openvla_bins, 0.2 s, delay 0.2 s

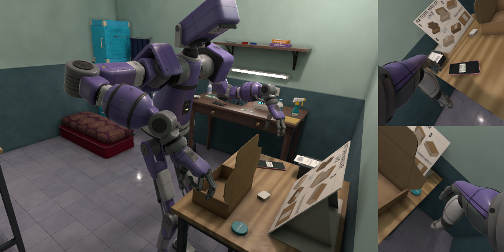R 19 189 701, -5 93 37, 90 20 -38, 68, tips 15 5 125, 24 88 126, 6 88 125, -10 40 66. L 455 24 1278, -5 93 37, -40 -36 84, 89, tips 15 4 125, 24 -99 126, 6 -101 125, -10 -40 65. Base. Camera 1429, 5 -93 -38

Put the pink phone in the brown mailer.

128 128 128 128 128 128 181 128 128 128 128 128 128 128 128 128 128 128 128 120 152 112 126 153 138 221 128 130 127 128 127 127 128 128 128 128 128 129 128 128 128
